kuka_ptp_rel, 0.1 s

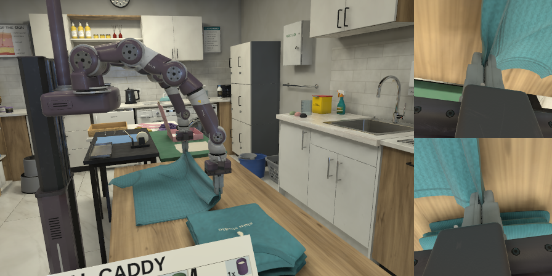R joints 14 82 24 49 0 25 -106, 492 -300 888, -1 0 -100, 100 2 -1, 6. L joints 17 83 22 51 0 24 -106, 491 319 889, 0 0 -100, -100 -1 0, 6. Torso joints 975. Base. Camera 169 -1315 1346, 26 94 -22, 96 -28 -4

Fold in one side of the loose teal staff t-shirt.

R: PTP_REL {A1 -0.16, A2 2.21, A3 -1.40, A4 -2.06, A5 0.00, A6 1.24, A7 0.16}
R: GRIP(7.2)
L: PTP_REL {A1 -0.27, A2 2.26, A3 -1.44, A4 -2.22, A5 0.00, A6 1.40, A7 0.26}
